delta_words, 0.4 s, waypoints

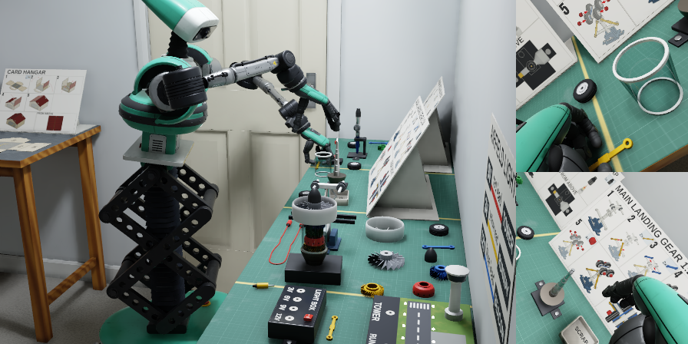R 157 402 1761, -1 100 0, 97 1 22, 96, tips 15 -12 123, 21 106 124, 4 106 125, -13 107 122, -28 104 102. L 201 616 2087, 0 100 -2, -97 0 23, 10, tips 17 -30 107, 18 -65 107, 7 -43 74, -10 -40 66, -21 -39 60. Base. Camera 617, -1 29 96, 100 2 0

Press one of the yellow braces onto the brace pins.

R down 1 tipaway 0t500500500 L left 1 down 9 close 1t500500500i500500500m500500499r500499499l499500499
